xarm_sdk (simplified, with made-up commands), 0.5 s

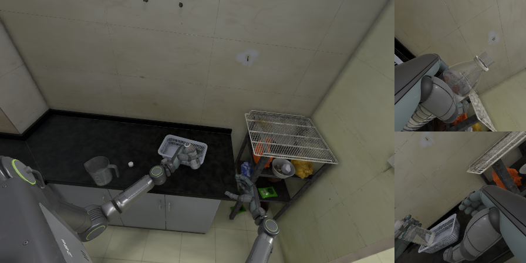R 744 1 225, -14 96 -23, 98 16 9, 94, tips 18 0 148, 25 112 149, 5 112 149, -15 113 145, -32 110 129. L 729 234 294, 74 -66 12, -66 -75 -4, 5, tips 15 -34 146, 25 -61 148, 5 -54 146, -14 -64 143, -33 -81 129. Camera 199 -145 1038, 58 45 -68, 68 -72 10
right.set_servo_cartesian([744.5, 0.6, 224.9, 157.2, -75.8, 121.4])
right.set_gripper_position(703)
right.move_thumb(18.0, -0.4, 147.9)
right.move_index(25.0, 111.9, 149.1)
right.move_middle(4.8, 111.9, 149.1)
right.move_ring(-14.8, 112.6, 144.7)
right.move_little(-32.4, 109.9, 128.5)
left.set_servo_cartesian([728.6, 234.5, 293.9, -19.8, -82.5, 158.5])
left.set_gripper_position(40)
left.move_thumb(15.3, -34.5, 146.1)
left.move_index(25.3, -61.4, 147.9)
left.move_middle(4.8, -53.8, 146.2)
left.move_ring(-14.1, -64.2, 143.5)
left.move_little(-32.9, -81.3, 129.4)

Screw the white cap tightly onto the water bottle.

right.set_servo_cartesian([780.7, -6.8, 242.8, 152.9, -75.3, 120.4])
right.set_gripper_position(704)
right.move_thumb(18.1, -0.6, 147.9)
right.move_index(24.9, 112.7, 149.6)
right.move_middle(4.8, 112.1, 149.1)
right.move_ring(-14.8, 112.4, 144.7)
right.move_little(-33.4, 114.0, 126.5)
left.set_servo_cartesian([766.6, 125.2, 307.3, -77.7, -83.5, 191.4])
left.set_gripper_position(0)
left.move_thumb(19.1, -48.7, 143.2)
left.move_index(24.3, -52.9, 144.9)
left.move_middle(4.9, -53.7, 146.2)
left.move_ring(-14.1, -64.0, 143.4)
left.move_little(-32.9, -81.8, 129.4)
